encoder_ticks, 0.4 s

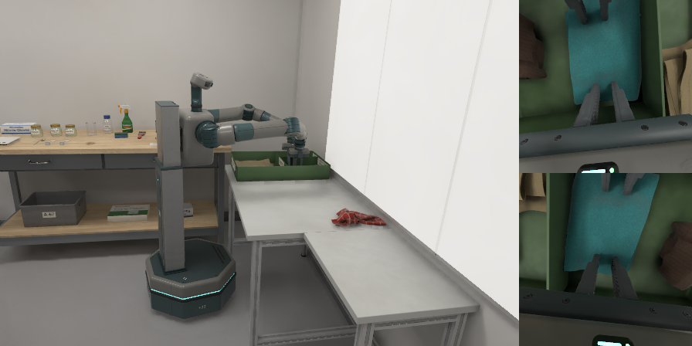R joints 99 17 -116 76 107 -64 -23, 708 -71 811, 3 10 -99, 97 -23 0, 24. L joints 96 13 -115 62 116 -67 -62, 738 59 811, -4 -17 -98, -97 23 0, 24. Torso joints 612. Base. Camera -452 -2025 1536, 39 87 -31, 92 -40 4
3176,2243,727,2913,3266,1318,1784,24,3145,2200,740,2757,3370,1284,1345,24,612,0,0,2048

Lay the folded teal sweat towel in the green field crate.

3170,2239,730,2894,3269,1313,1771,24,3138,2192,743,2732,3373,1274,1332,24,611,0,0,2048
